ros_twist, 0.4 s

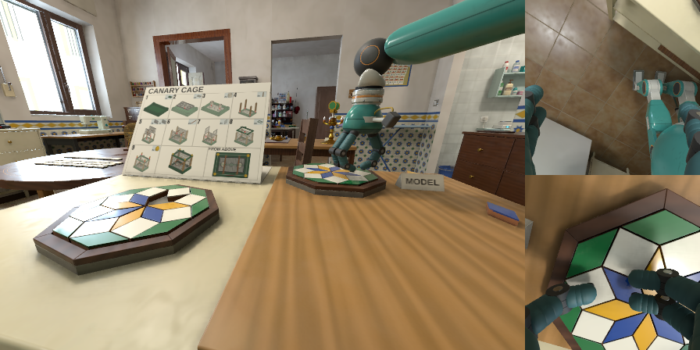R 523 -381 44, 1 1 -100, 5 100 1, 27, tips 0 -23 130, 12 21 130, -12 22 131. L 289 356 268, 0 -1 -100, 0 -100 1, 126, tips 0 75 145, 12 -74 147, -12 -74 147. Base. Head -19 16. Camera 181 -30 156, 91 -31 -27, -32 -95 0

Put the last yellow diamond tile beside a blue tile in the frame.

right_twist: {linear: {x: -0.022, y: -0.239, z: -0.001}, angular: {x: 0.01, y: 0.00, z: -0.07}}
right_gripper: {position: 0.027}
right_thumb: {thumb_x: 0.000, thumb_y: 0.000, thumb_z: 0.000}
right_index: {index_x: 0.000, index_y: 0.000, index_z: 0.000}
right_middle: {middle_x: 0.000, middle_y: 0.000, middle_z: 0.000}
left_twist: {linear: {x: 0.000, y: 0.000, z: 0.000}, angular: {x: 0.00, y: 0.00, z: 0.00}}
left_gripper: {position: 0.126}
left_thumb: {thumb_x: 0.000, thumb_y: 0.000, thumb_z: 0.000}
left_index: {index_x: 0.000, index_y: 0.000, index_z: 0.000}
left_middle: {middle_x: 0.000, middle_y: 0.000, middle_z: 0.000}
cmd_vel: {linear: {x: 0.000, y: 0.000}, angular: {z: 0.000}}
head: {pan: 0.00, tilt: 0.00}
